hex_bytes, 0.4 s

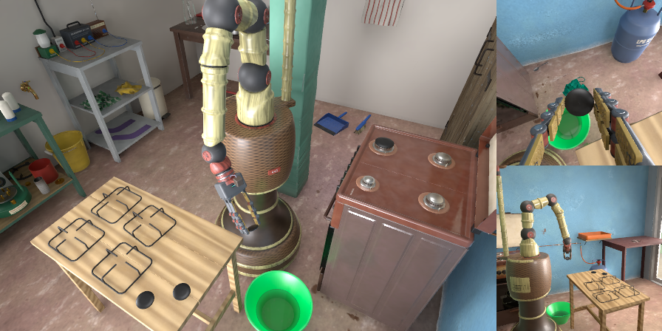R -31 845 658, 40 78 -48, -77 0 -64, 46. Base. Camera 1658, -3 66 75, 100 4 0

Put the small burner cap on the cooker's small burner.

A4639A83E99D848619AEF800800800
